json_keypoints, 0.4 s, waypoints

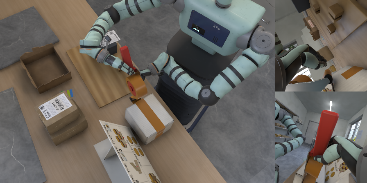R 450 -164 274, -36 67 -65, 33 74 58, 16, tips 14 23 105, 17 52 106, 4 52 105. L 421 -147 92, 89 26 -38, -28 96 1, 0, tips 12 -33 105, 18 -40 105, 4 -41 105. Base. Camera 998 182 1282, -42 -23 -88, -60 80 8
{"right": {"points": [493.2, -244.1, 351.9, 443.9, -177.1, 263.6, 455.5, -150.6, 284.5], "thumb": [13.8, 23.2, 104.7], "index": [17.1, 51.5, 106.2], "middle": [4.1, 51.5, 104.8]}, "left": {"points": [314.2, -178.8, 138.0, 417.8, -137.7, 92.5, 423.4, -156.9, 92.4], "thumb": [12.1, -32.9, 104.8], "index": [17.8, -39.7, 104.6], "middle": [3.8, -40.7, 104.5]}, "base": [0.0, 0.0, 0.000]}

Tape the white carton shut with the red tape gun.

{"right": {"points": [492.8, -249.4, 347.8, 447.2, -174.7, 265.1, 453.5, -160.1, 277.2], "thumb": [15.9, 57.2, 88.7], "index": [16.1, 27.2, 94.5], "middle": [4.2, 42.9, 100.9]}, "left": {"points": [351.9, -164.1, 135.6, 454.5, -116.1, 94.7, 461.4, -134.9, 94.7], "thumb": [13.1, -36.8, 103.4], "index": [17.8, -40.7, 104.6], "middle": [3.8, -40.1, 104.2]}, "base": [0.1, -0.1, 0.001]}
